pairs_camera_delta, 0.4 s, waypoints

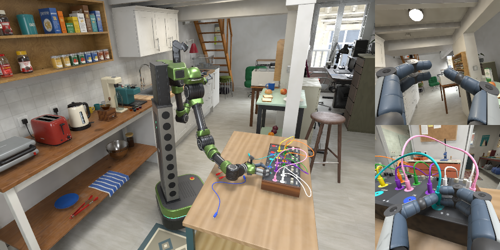R 492 265 1340, 99 5 -15, -16 31 -94, 2, tips 0 -8 126, 12 11 131, -12 11 130. L 214 -537 2332, 46 -77 45, 88 33 -33, 21, tips 0 20 130, 12 -18 131, -12 -18 131. Base. Camera 877, -5 -92 -39

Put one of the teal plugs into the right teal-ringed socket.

R: position x=+0 y=+15 z=+7 rotation rx=+0.2 ry=+0.0 rz=+0.1 grip=-2 thumb thumb_x=+0 thumb_y=+19 thumb_z=-15 index index_x=+0 index_y=-18 index_z=-12 middle middle_x=+0 middle_y=-18 middle_z=-11 | L: position x=+1 y=+0 z=-1 rotation rx=+0.2 ry=+0.0 rz=+0.0 grip=+1 thumb thumb_x=+0 thumb_y=+0 thumb_z=+0 index index_x=+0 index_y=-1 index_z=+0 middle middle_x=+0 middle_y=-1 middle_z=+0 | base forward=+1 left=+1 turn_left=+0.0
